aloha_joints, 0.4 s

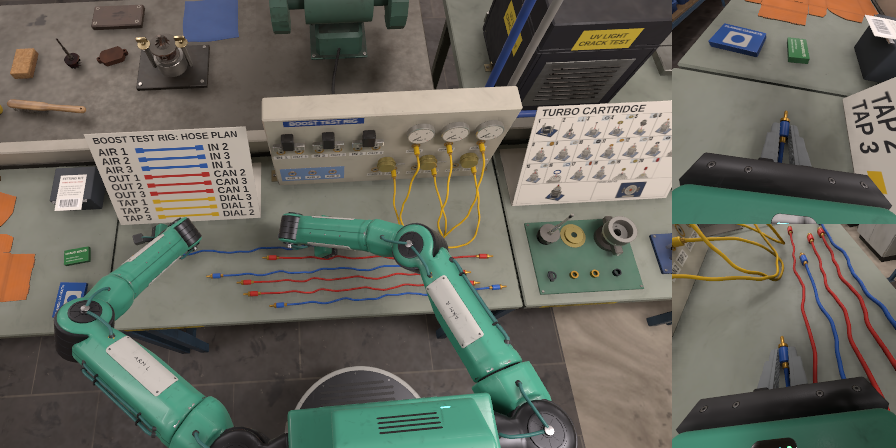R joints 81 -16 -125 52 -93 104 -20, 590 9 15, -1 -74 -67, -100 2 0, 13. L joints 85 53 -124 79 -129 81 -48, 605 607 16, 1 75 -67, 100 -3 -1, 13. Torso joints 736. Base. Camera 152 86 1270, 37 -3 -93, -8 -100 0
[1.483, 0.919, -2.161, 1.376, -2.251, 1.407, -0.830, 0.12, 1.409, -0.279, -2.186, 0.901, -1.623, 1.817, -0.343, 0.12, 0.736, 0.000, 0.000, 0.000]

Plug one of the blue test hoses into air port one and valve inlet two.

[1.611, 0.997, -2.184, 1.547, -2.290, 1.445, -0.893, 0.00, 1.526, -0.261, -2.150, 1.054, -1.619, 1.846, -0.353, 0.00, 0.737, 0.000, 0.000, 0.000]
